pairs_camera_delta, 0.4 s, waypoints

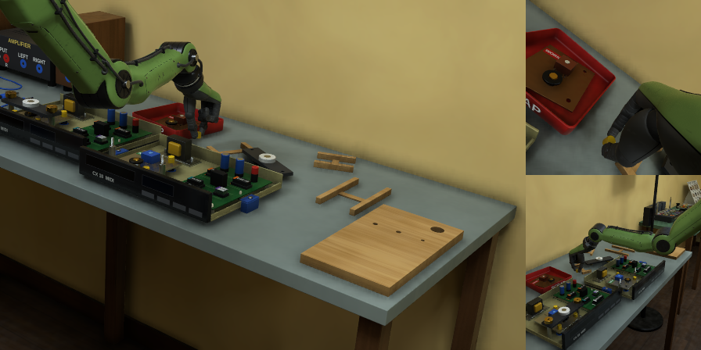R -149 -101 2013, -8 93 36, 57 -25 78, 1, tips 15 35 124, 16 59 125, 6 44 68, -10 40 59. Base. Camera 682, 8 -93 -37

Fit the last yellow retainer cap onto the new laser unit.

position x=-21 y=-46 z=-56 rotation rx=-0.1 ry=+0.3 rz=-0.2 grip=-1 thumb thumb_x=+2 thumb_y=+11 thumb_z=-3 index index_x=+2 index_y=-10 index_z=-4 middle middle_x=+0 middle_y=+0 middle_z=-5 ring ring_x=+0 ring_y=+1 ring_z=-2 | base forward=+0 left=+0 turn_left=+0.0
